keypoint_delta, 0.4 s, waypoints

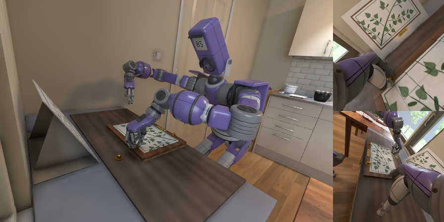R -201 253 976, 1 100 0, 20 0 -98, 96, tips 15 -11 123, 24 105 124, 6 105 125, -10 40 66. L -90 336 577, 0 100 3, 89 -1 46, 8, tips 14 -33 124, 24 -57 126, 6 -56 124, -10 -43 56. Base. Camera 383, 3 30 95, 99 -11 0

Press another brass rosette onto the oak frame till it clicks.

R500500500t500500500i500500500r500500500 L499499499496499495510499503t502490497i498506498m500503499r500500500 B500500500
